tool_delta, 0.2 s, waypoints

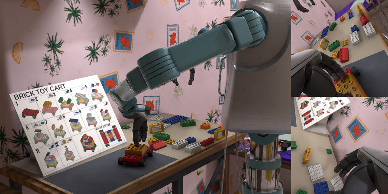R 160 378 1850, 0 100 0, -100 0 2, 42, tips 15 18 124, 24 75 125, 6 75 125. L -34 499 1431, 0 100 0, -30 0 -95, 37, tips 15 -20 124, 24 -70 125, 6 -73 125. Base. Camera 585, -1 23 97, 100 2 0

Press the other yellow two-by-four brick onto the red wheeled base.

R500500500t500499500i500500500m500500500 L500498500500500500494t500496500i500504500m500504500 B500500500
